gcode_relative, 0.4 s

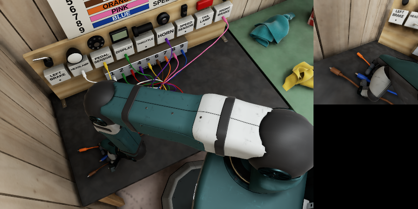R 522 56 -2, 20 39 -90, 89 -46 0, 9, tips 18 30 106, 18 64 108, 7 43 74. Base. Camera 188 181 990, 21 -39 -90, -92 -39 -4

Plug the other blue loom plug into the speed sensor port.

G91 G1 X0.2 Y-0.1 Z-3.6 A0.0 B0.0 C0.0 S5.8
M100 (thumb) -0.3 5.2 -0.3
M100 (index) 0.0 -5.2 -0.4
